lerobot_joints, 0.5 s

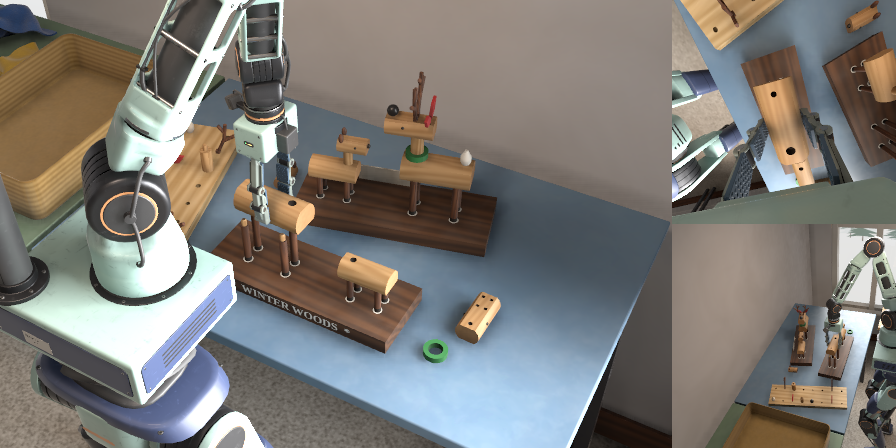R joints 44 28 49 139 -45 31 -47, 344 -2 178, 0 -1 -100, 100 -3 0, 56. Torso joints 425. Base. Camera -602 -708 1208, 63 38 -68, 51 -86 -2
{"j1.pos": 44.3, "j2.pos": 27.5, "j3.pos": 49.1, "j4.pos": 138.6, "j5.pos": -44.8, "j6.pos": 30.6, "j7.pos": -46.6, "grip.pos": 41, "t1.pos": 424.6, "forward.pos": 0.0, "left.pos": 0.0, "turn_left.pos": 0.0}

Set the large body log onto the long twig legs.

{"j1.pos": 42.4, "j2.pos": 28.4, "j3.pos": 48.5, "j4.pos": 139.2, "j5.pos": -46.2, "j6.pos": 29.5, "j7.pos": -45.7, "grip.pos": 34, "t1.pos": 424.6, "forward.pos": 0.0, "left.pos": 0.1, "turn_left.pos": 0.0}
